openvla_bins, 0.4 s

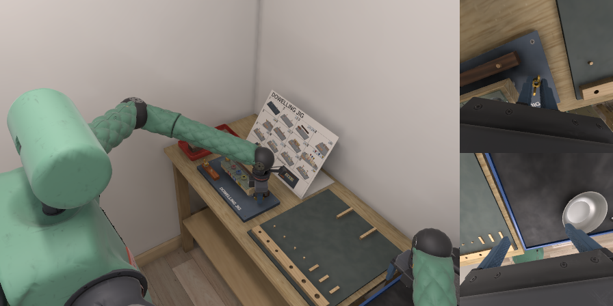R 493 388 1111, -1 76 64, 53 55 -65, 110. L 117 180 1577, 0 76 65, -1 65 -76, 16. Camera 1210, 1 -76 -65

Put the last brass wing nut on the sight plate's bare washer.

128 128 128 128 128 128 255 123 82 101 128 128 128 18
